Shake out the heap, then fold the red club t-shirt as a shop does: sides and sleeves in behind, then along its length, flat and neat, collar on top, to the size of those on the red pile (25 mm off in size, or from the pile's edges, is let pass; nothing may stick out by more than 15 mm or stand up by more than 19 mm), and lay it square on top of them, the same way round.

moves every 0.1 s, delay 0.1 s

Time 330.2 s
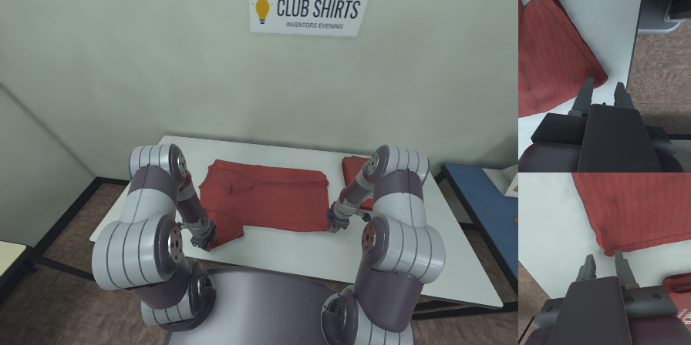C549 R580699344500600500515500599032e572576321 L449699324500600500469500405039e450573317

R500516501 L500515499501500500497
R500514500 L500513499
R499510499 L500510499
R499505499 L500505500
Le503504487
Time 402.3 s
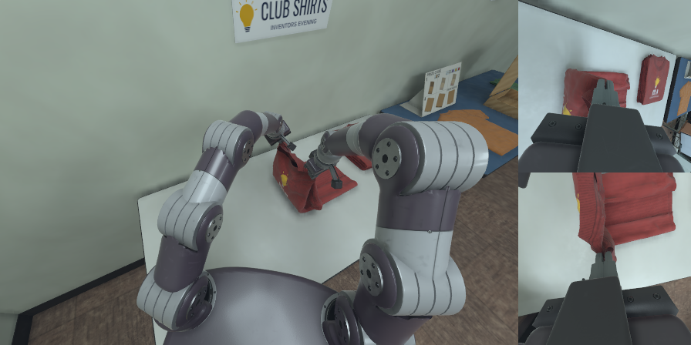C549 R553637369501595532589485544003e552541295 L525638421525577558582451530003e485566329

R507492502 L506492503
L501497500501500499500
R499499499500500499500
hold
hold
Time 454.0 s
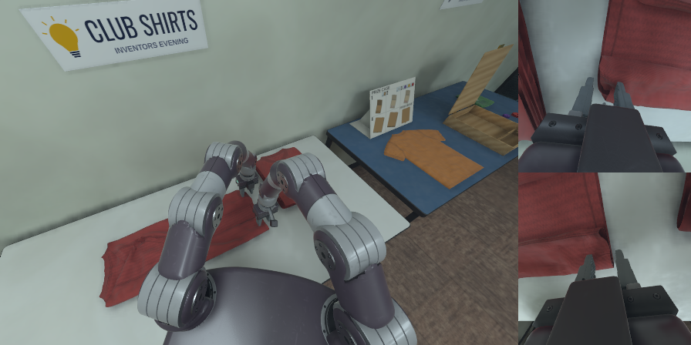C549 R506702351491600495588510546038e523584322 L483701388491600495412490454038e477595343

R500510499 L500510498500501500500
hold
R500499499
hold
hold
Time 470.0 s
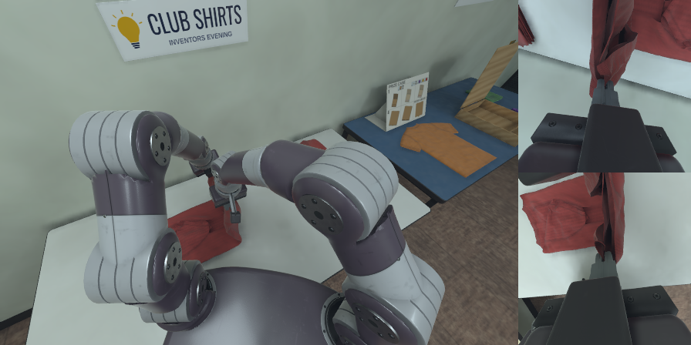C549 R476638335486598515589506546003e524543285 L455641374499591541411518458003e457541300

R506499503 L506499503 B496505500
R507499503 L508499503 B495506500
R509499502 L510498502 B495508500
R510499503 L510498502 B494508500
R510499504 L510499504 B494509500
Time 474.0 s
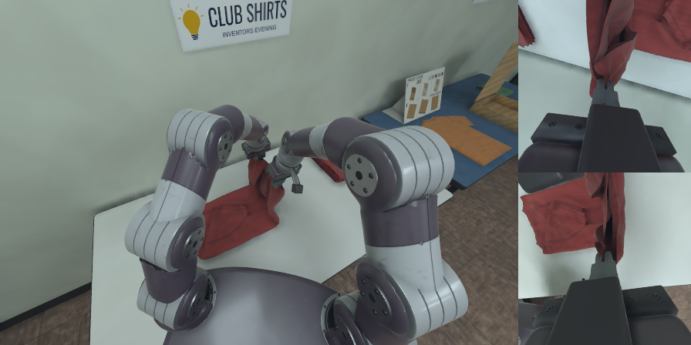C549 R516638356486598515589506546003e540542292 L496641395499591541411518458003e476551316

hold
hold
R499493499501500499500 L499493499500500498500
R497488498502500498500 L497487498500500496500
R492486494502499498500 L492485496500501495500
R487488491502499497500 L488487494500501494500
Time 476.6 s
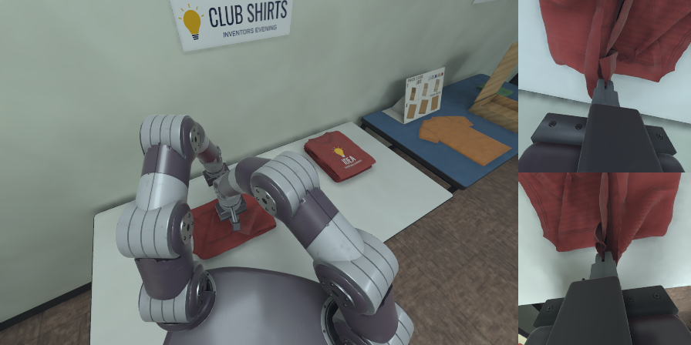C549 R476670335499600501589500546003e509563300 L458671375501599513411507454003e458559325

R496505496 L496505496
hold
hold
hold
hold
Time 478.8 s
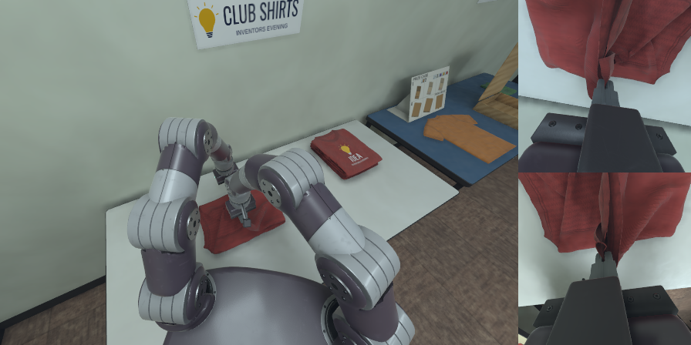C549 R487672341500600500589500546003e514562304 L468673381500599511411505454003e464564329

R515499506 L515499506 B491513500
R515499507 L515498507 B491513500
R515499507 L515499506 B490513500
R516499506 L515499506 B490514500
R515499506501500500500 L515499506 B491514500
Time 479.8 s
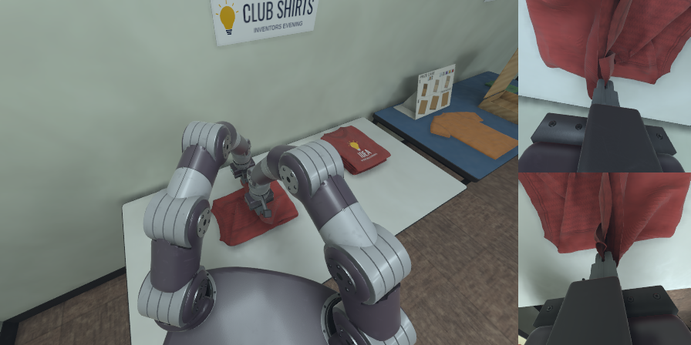C549 R502672349500600500589500546003e523562308 L484673389500599510411505454003e472569333

R513499506 L513499506 B492511500
R512499505 L513499505 B493511500
R512499505 L512499505 B493511500
R510499504 L510499504 B493510500
R510499504 L509499503 B494508500
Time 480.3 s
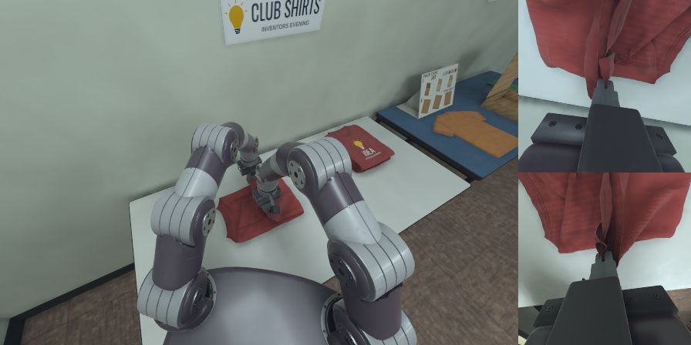C549 R509672352500600500589500546003e526562310 L490673392500599510411505454003e476572334

R509499503 L509498503 B494507500
R508499503 L509499503 B495507500
R507499502 L507499502 B496506500
R505499502 L505499502 B497505500
R504500501 L504500501 B497504500
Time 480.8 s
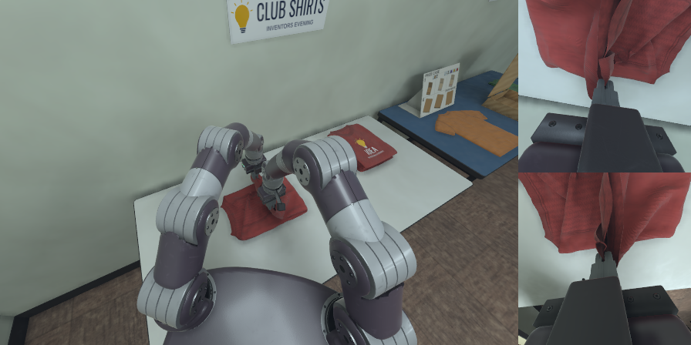C549 R513672355500600500589500546003e529562312 L495673394500599511411505454003e478574335

R503500500 L503499500
R502499499 B499501500
hold
hold
hold
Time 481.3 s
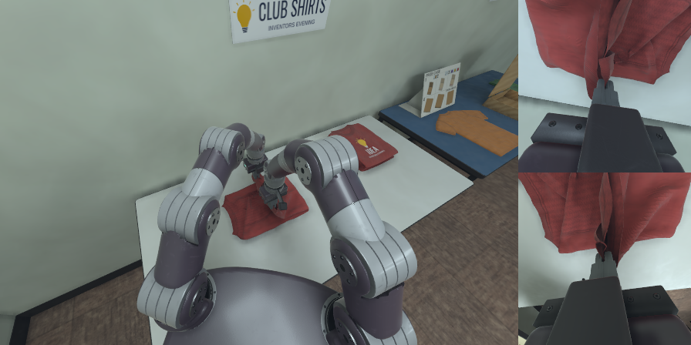C549 R514672355500600500589500546003e529562312 L495673395500599511411505454003e479574335

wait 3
R500493499501500500500 L501493499502500499500
R500487499502500501500 L501487499503500499500
R501482498503500501500 L500483499504500499500
R501479498503500501500 L501480500505500498500
R500476499504500502500 L501477500506500498500
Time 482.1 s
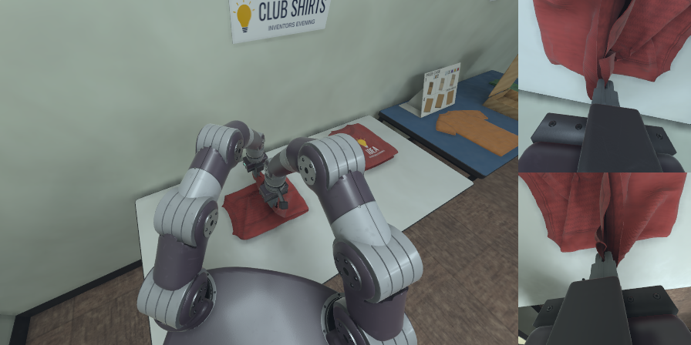C549 R514666355499600504589499546003e531557308 L496668395502599516411509455003e478568332

R500473500505500502500 L500475500507500497500
R501472499504500502500 L500474500508500497500
R500472498504500502500 L499474499507500497500
R498476498504500502500 L497476498506500497500
R496483496503500501500 L494483496504500498500
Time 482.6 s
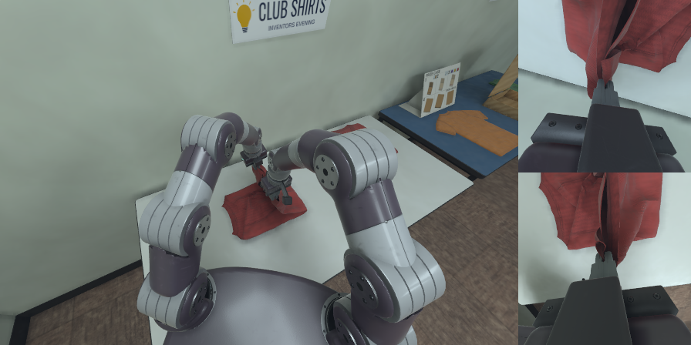C549 R514652355495599512589499546003e535548298 L495654395507595529412520457003e474558324

R489497494500500500500 L488497493
R483510491498500500500 L483510491497500501500
R481516490497500500500 L481515491496500502500
R481517489497500500500 L482517490496500502500
R482518489497500500500 L483517490495500502500
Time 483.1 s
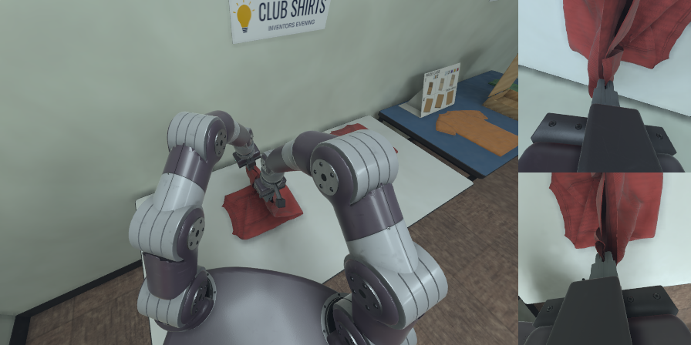C549 R507655351495599510589499546003e530550299 L488657391507596527412519457003e471558324

R483518489497500500500 L484516490495500503500
R484519490497500499500 L485517491496500503500
R485520491497500499500 L485518491496500502500
R486521491 L486520492495500501500
R486521491498500500500 L487521492495500501500
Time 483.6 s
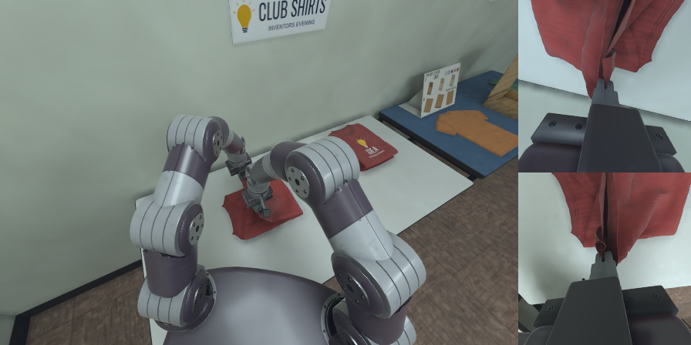C549 R497666346497600505589500546003e522557303 L479667387503598518411511455003e468562328

R488522492498500499500 L488521492496499502500
R489522493498500499500 L489520493496500502500
R491520494 L491519494496500501500
R492518494499500500500 L493517495496500501500
R494515496499500500500 L495514496497500501500
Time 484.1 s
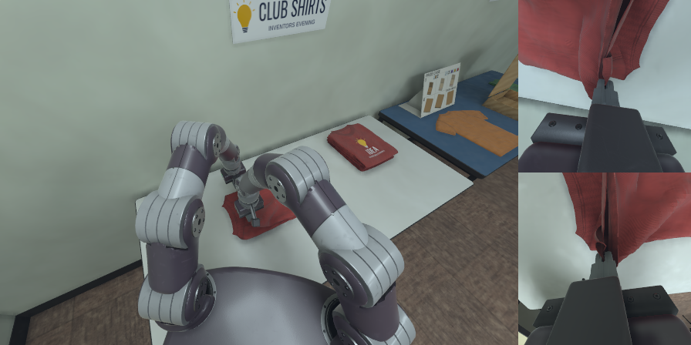C549 R491678343499600501589500546003e515566307 L473679383501600510411506454003e466570333

R496512497499500500500 L496511496
R498506497 L498505497499500500500
L500501498
hold
R501499499
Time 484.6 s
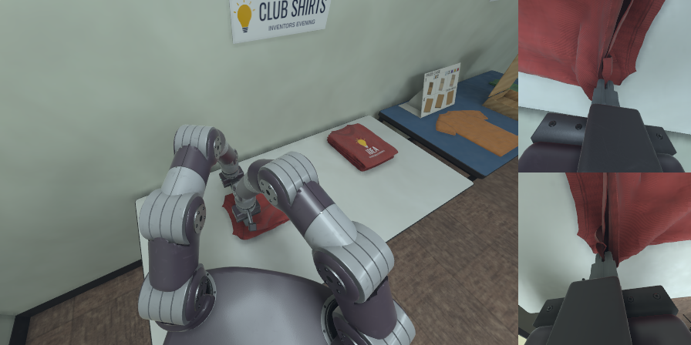C549 R489683342500600500589500546003e513569308 L471683383501600507411504454003e466572335

hold
hold
hold
hold
hold
hold
L500499499
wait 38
R499503498 L499502498
R498507498 L497506498
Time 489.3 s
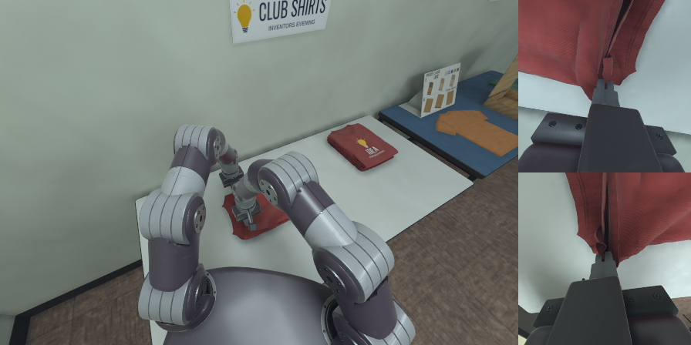C549 R489683342500600500589500546003e513569308 L471684383501600507411504454003e465572335

R497510497 L496509497499500501500
R496511496 L495510497
R496513496 L494513496
R495516496500500500500 L494514496499500500500
R495516496 L494515496
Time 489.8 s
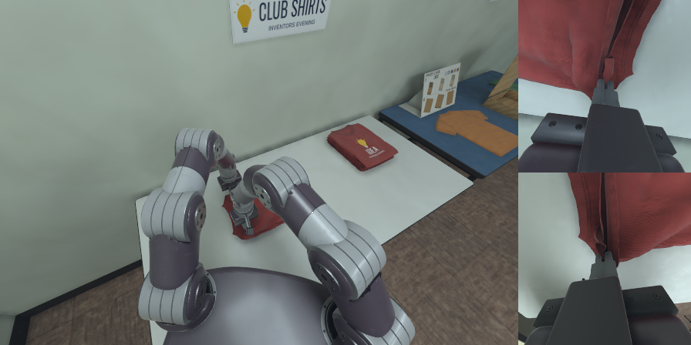C549 R486690340500600500589500546003e510575309 L467690381501600505411503454003e464577337

R495517495 L493516497499500501500
R496516496 L494516497499500501500
R496516496 L495515496498499501500
R497514496 L495514497
R498513496 L495512497499500500500
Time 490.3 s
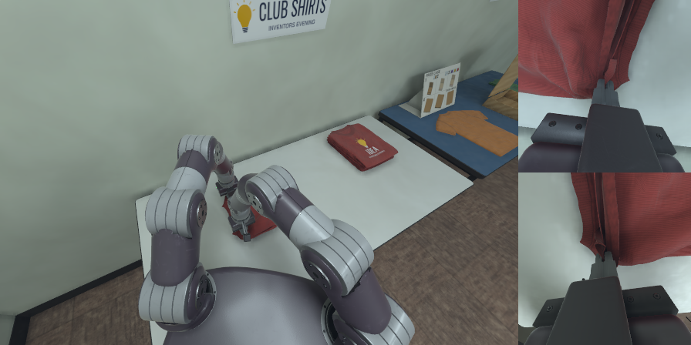C549 R484700338500600500589500546003e506582310 L464700380500600502412501453003e462584340

R498510498 L497509497
R498508498 L498508498499500500500
hold
L500500499
hold
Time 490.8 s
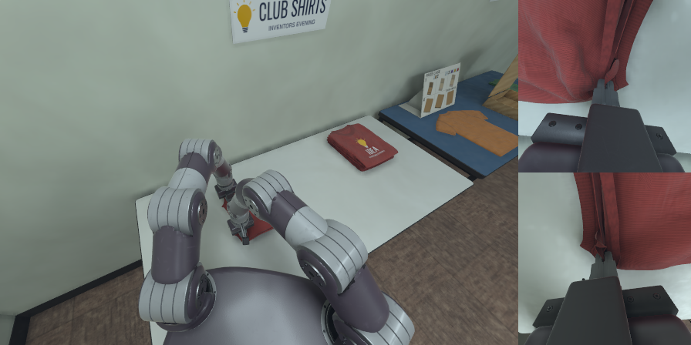C549 R483703338500600500589500546003e505585311 L463703380500600501411500454003e461587342

hold
R501500499
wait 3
R498498497500499500515 L498498497499500500515
R494497496500499500517 L494498496499500500517
R491497494 L490498495
R488497492500500500505 L488497494500500501522
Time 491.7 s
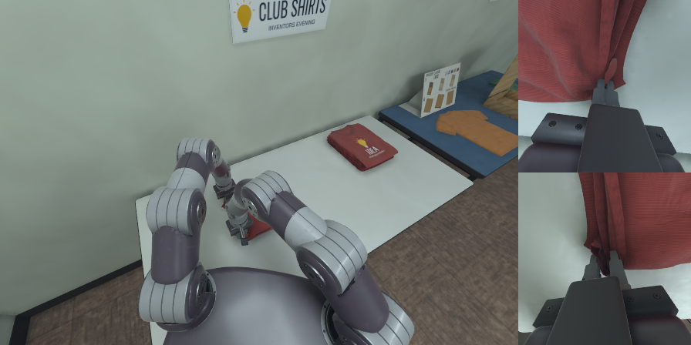C549 R481703337500600500588500547020e503585309 L460703378500600500411500454003e460587341

R488495490 L486494493
R490491490500500500506 L486491494500500500523
R493486492 L489486497
R497482495500500500507 L494481500500500501507
R501480496 L498479502
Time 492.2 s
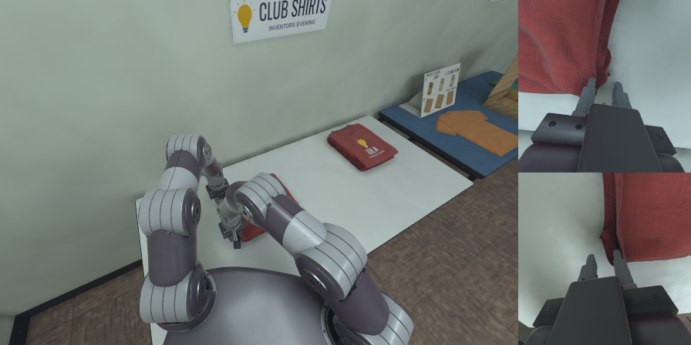C549 R476697333501600500588499547038e502581306 L454697377500600500411500454039e456581339

R503479497500500500508 L500479504500500500508
R506480498 L501480505
R508481500500500500506 L502480506500500500506
R509483500 L504482506
R508485500500500500504 L505485505500500500504
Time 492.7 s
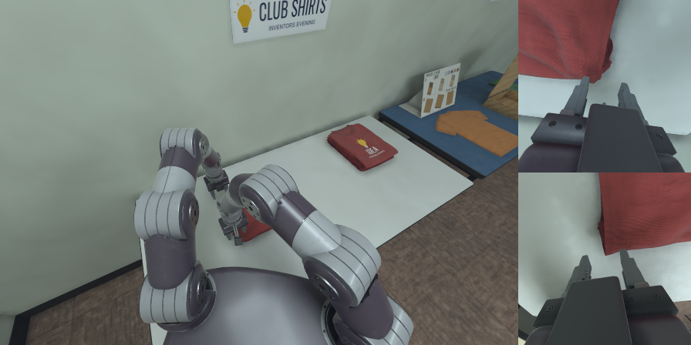C549 R479687333500600500588500547052e506572303 L454687380500600500411500454053e456575337

R507488500 L504488505
R506491500 L503490504
R504495500 L502494502
hold
R500499499 L501499499
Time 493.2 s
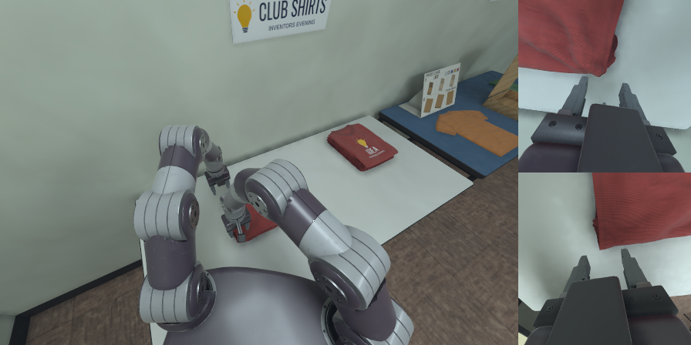C549 R481683333500600500588500547056e508569303 L455683382500600500411500454057e457573336

hold
hold
hold
R501499499 L503502496500500500489
L506506494500500500475
L509509492
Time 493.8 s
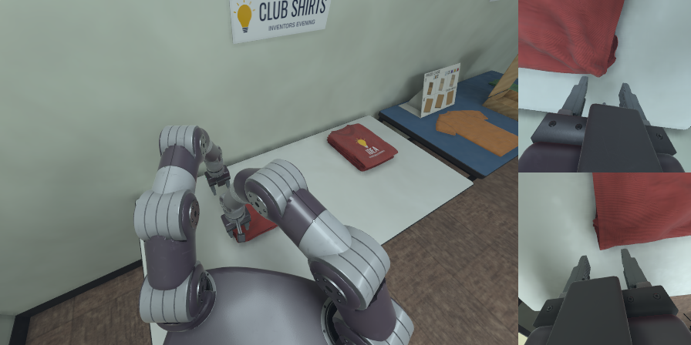C549 R481683333500600500588500547056e508569303 L456684381500600500411500454033e458573336

L510511491500500500485
L510514490
L510517491500500500493
L509519492
L507521493
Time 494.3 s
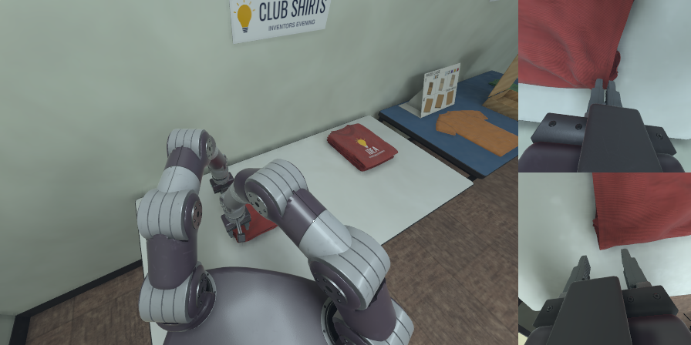C549 R481683333500600500588500547056e508569303 L461692377500600499411500454009e461578338

L506521494
L504520496
L500514503
L495509510501501500503
L491504515501501500497
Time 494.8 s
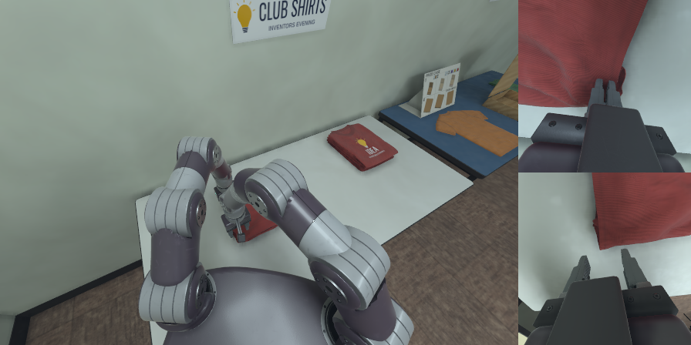C549 R481683333500600500588500547056e508569303 L462703377500600499411500454009e461586341

L489501517
L488499519
L488499520500500500505
L488499519
L488498517501499501511
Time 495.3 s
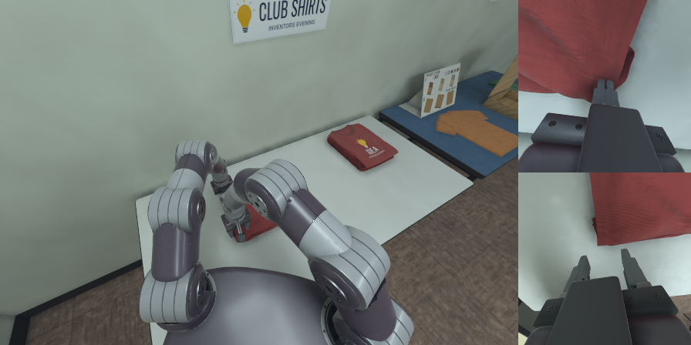C549 R481683333500600500588500547056e508569303 L456704387500600499411500454004e456593344

L492490510
L495481502501500500513
L498477497
L500477494500500500513
L503478490
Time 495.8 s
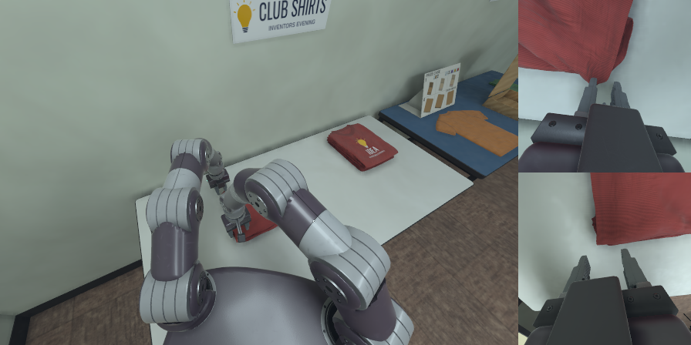C549 R481683333500600500588500547056e508569303 L452696390500600500411500454040e455586343

L505480487500500500509
L506483487
L505485488499500500507
L504488489
L504491491
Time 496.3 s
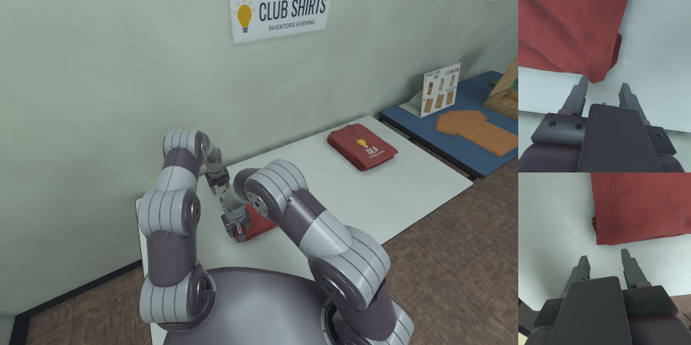C549 R481683333500600500588500547056e508569303 L454687384500600500411500454057e456576338

L503495495
L501498497
hold
hold
L501498499500479500496
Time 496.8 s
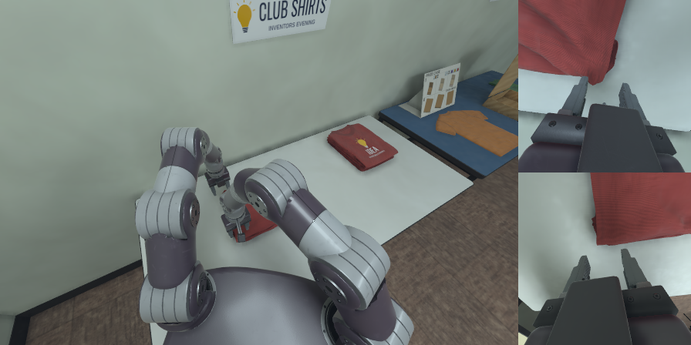C549 R481683333500600500588500547056e508569303 L455685382500600500411500454057e456575337

L501498499500457501500
L501499499500450501500
L501499499500450500500
L501499499500450500500
L501499499500450500500
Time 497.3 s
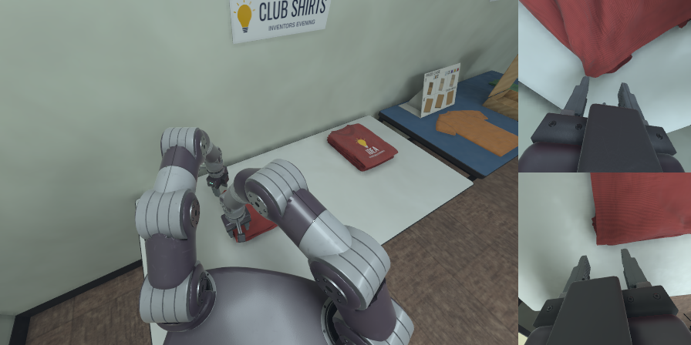C549 R481683333500600500588500547056e508569303 L455685383500600500480500402053e457575337

L501499499500450500500
L500499499500450501500
L500499499500451501500
L501499499500450500500
L501499499500450500500
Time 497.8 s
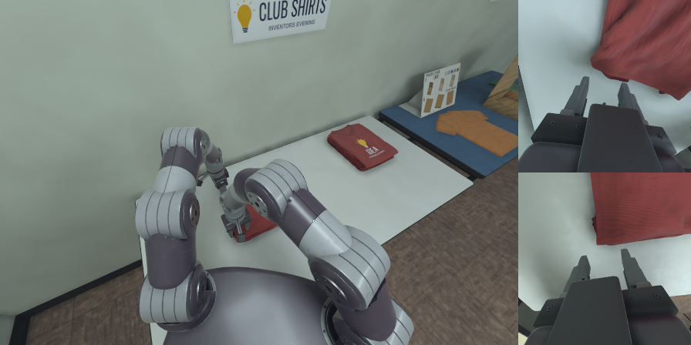C549 R481683333500600500588500547056e508569303 L455685383500600500569500428053e457575337

L501499499500450500500
L501499499500450500500
L501498499500450500500
L501498499500450500500
L501499499500454500500
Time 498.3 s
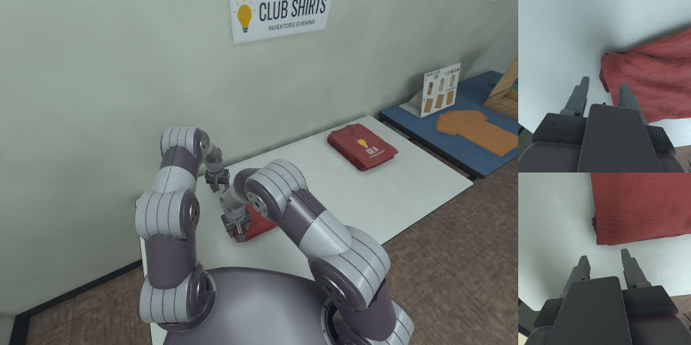C549 R481683333500600500588500547056e508569303 L455685383500600500599500514053e457575337

L501499499500471500500
L500499499500490500500
hold
L501499499
R501500499
R501504499501501499500 L501502499501500499500
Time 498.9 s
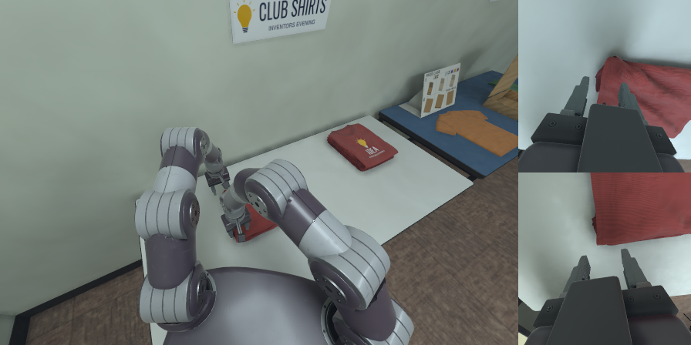C549 R481683333500600500588500547056e508569303 L455685383500600500592500540053e457575337

R500508500502501497500 L500506499502499497500
R500512501502500496500 L500509498502499496500
R500515501503500495497 L501511498502498495500
R500517501504500495500 L501514498503498494500
R501519501504500494497 L501516498504498493500
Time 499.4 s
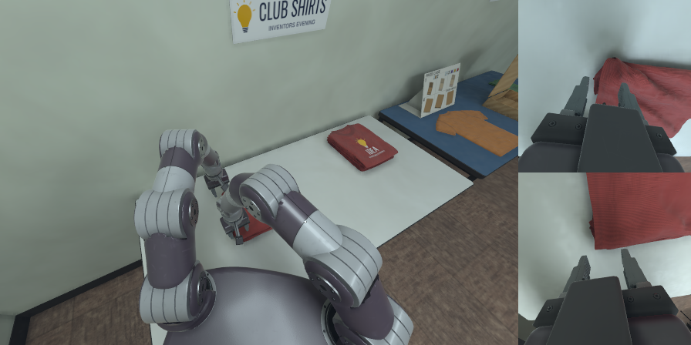C549 R481689334508600504588492546053e503575303 L455690382507600503590492542053e454578338

R501520501504500493500 L501517499504497493500
R501520501504500494500 L502518499503497494500
R501518500502500496500 L502516499502499496500
R501515500 L501515499501500498500
R501512499501500500500 L501512499
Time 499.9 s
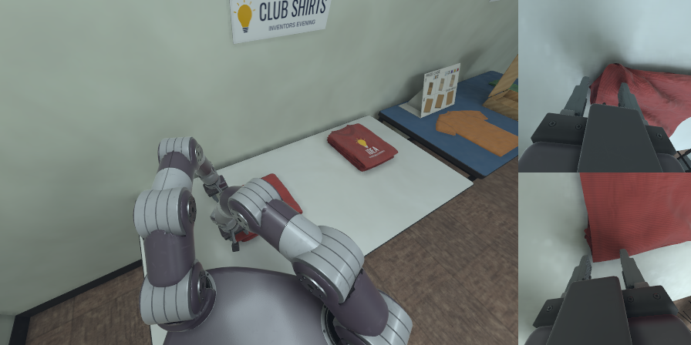C549 R481700335518598509587480545052e498586304 L456700382517598509587481544053e450586340

R501510499 L501510499
R501505499 L501505499
R501501499
hold
hold
hold
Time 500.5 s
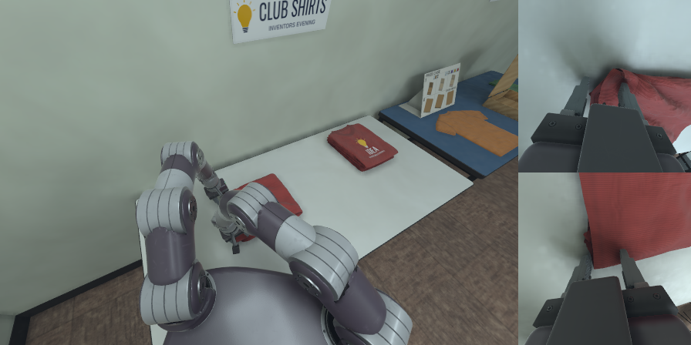C549 R481704335518598509587480545052e497588304 L456704382517598509587480544053e450589340

hold
R501500499 L501500499
L501501499
R501500499 L501501499
R501500499 L501501499
hold
R500500499 L501500499
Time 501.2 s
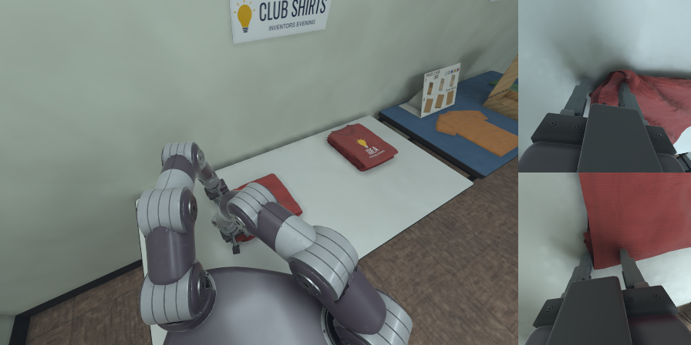C549 R481705335518598509587480545052e497589304 L456705382517598509587480544053e450590341

R500501499 L501501500
R501500499
hold
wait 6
R501500500 L501500499
R501501500 L501501499
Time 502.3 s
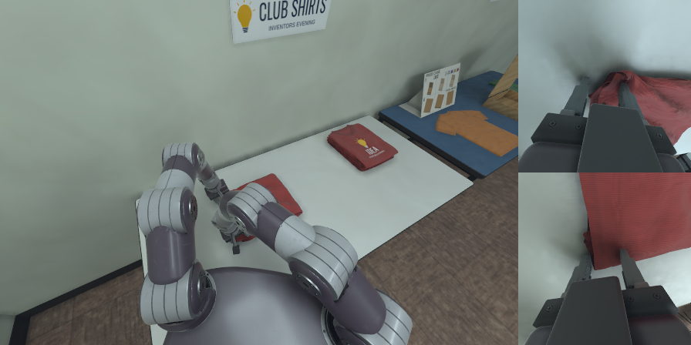C549 R481705335518598509587480545052e497589304 L456706382518598509587480544053e450590341

R501502499 L501501499
R501502499
R501502500 L501502499
hold
R501501499
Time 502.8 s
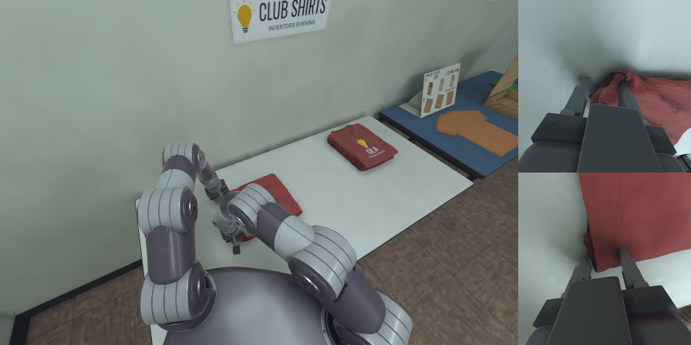C549 R481706335518598509587480545052e497590305 L456706383517598509588481544052e450590341

hold
L501501499
hold
R501502499 L501502499
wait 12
R501502500500500501500 L501502499499500501500
R501502500499500502500 L501503500499500503500
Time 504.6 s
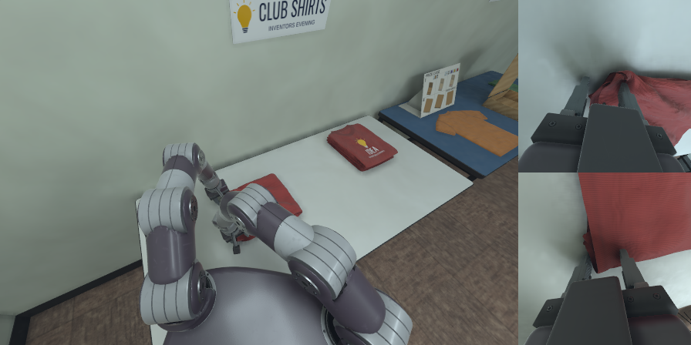C549 R481706335517598509587481545052e497590306 L456706383516598508588482544052e451590342

hold
R501502499500500500495 L501502500500499500496
R500501499 L500502499
R500501499501500499497 L499501498500500499496
R499501498502500499500 L499501498501500498500
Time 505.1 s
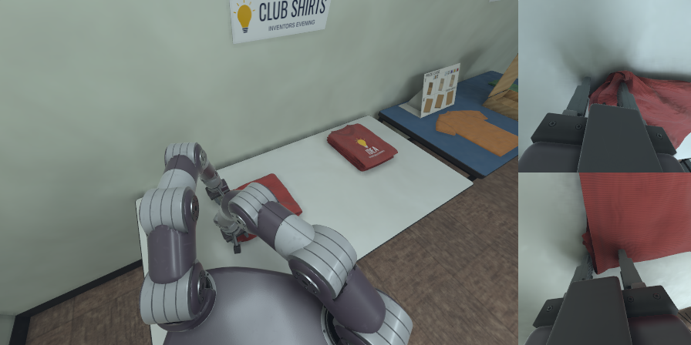C549 R481707335516598508587482545044e497590306 L456706383515599508588483545045e451590342

R498501498502500498495 L498501498501500498495
R498501497501500498500 L497502497501500499500
R498501497501500498497 L498501497501500499496
R497501497501500498500 L497501497501500498500
R497501498501500498497 L497501497501500498496
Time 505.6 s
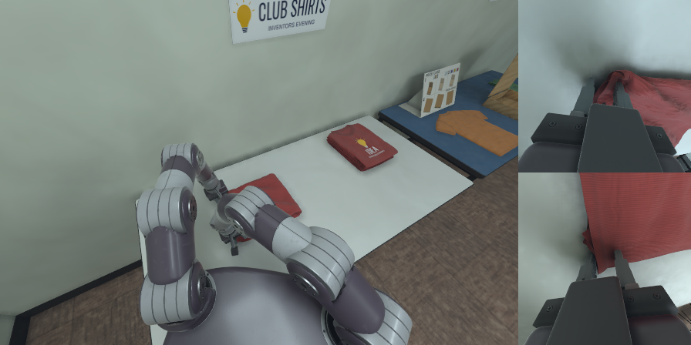C549 R480706334521597511586477545034e495591303 L454706382519598510587479544035e448590340

R497501498501500498500 L497501497501500498500
R497501497502500498496 L497501498501500497497
R496501497502500497500 L497501497501500497500
R497501497502500497497 L497501498502500497497
R497501498502500497500 L497501497502499497500
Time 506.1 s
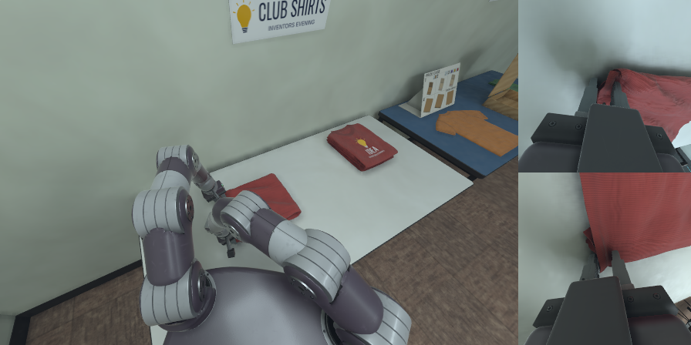C549 R479706334526596514585470544023e493593302 L453706381524596513586473543023e446591339

R498501498502500496497 L497501498502499496497
R497501497503500495500 L497502497502500495500
R498501497503500494496 L497501498503500495497
R497502497503500493500 L496502497503500494500
R498501498504500493497 L497501498503500493496
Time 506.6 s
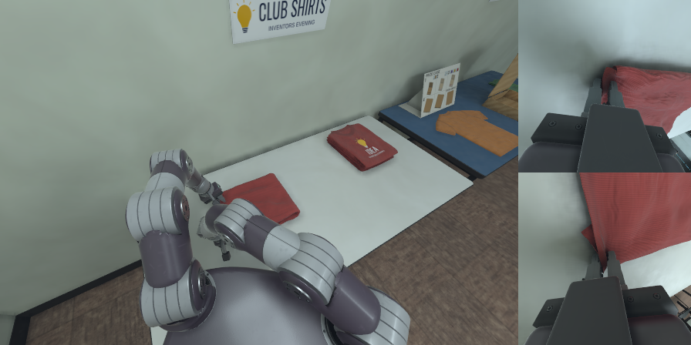C549 R478706333537591519581459542014e489597299 L452706381534592518583462542015e441593336

R497502497504500494500 L496502497504499491500
R498502497503500494495 L497501498505499491495
R497503497502500497495 L497502498503500495495
L498501498
hold
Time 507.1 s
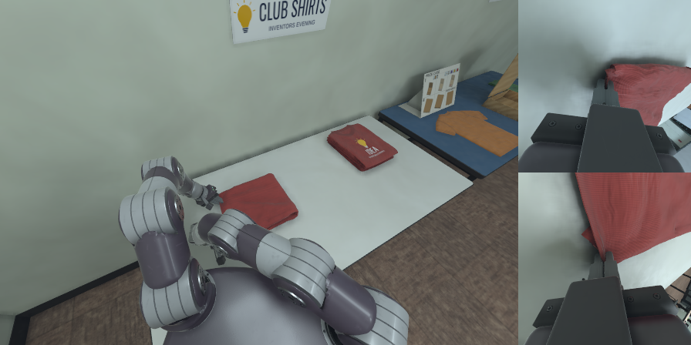C549 R477706333545586524576449540007e486602296 L451706380545586523577449539003e437597334

hold
hold
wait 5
R500497499 L500496499
R500492499 L500490499
R501488499 L501486500
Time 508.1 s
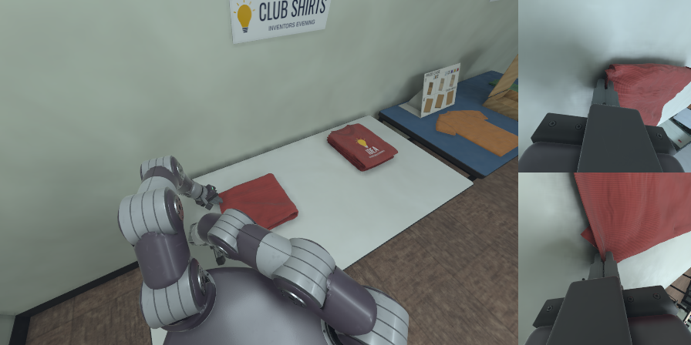C549 R477705333545586524577449540005e487600295 L451704380545586523577450539003e437595333

R503486499500500501490 L503485500
R503485500 L503486499
R502486500 L502487499
R501492500 L501491500
hold
